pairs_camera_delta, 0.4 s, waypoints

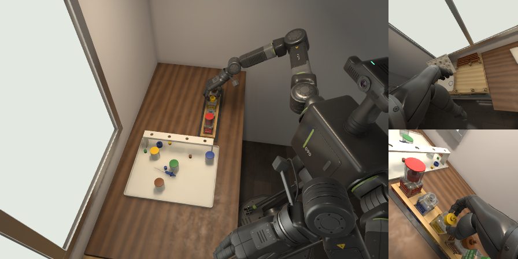R 103 -177 1445, 0 61 79, -99 13 -11, 29, tips 14 25 124, 24 69 125, 6 68 126, -10 42 57, -22 42 51. L 105 253 555, 0 62 79, 96 -22 17, 96, tips 15 12 123, 21 -106 124, 4 -106 125, -13 -107 122, -28 -104 102. Base. Camera 1154, 0 -61 -79

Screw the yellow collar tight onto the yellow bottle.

R: position x=+0 y=-1 z=+0 rotation rx=+0.2 ry=-12.4 rz=-16.3 grip=+15 thumb thumb_x=+1 thumb_y=-7 thumb_z=+0 index index_x=-1 index_y=+7 index_z=+0 middle middle_x=+0 middle_y=+8 middle_z=+0 ring ring_x=+0 ring_y=-1 ring_z=+6 little little_x=+0 little_y=-1 little_z=+4 | L: position x=+0 y=+0 z=+0 rotation rx=+0.1 ry=+0.0 rz=+0.0 | base forward=+0 left=+0 turn_left=+0.0
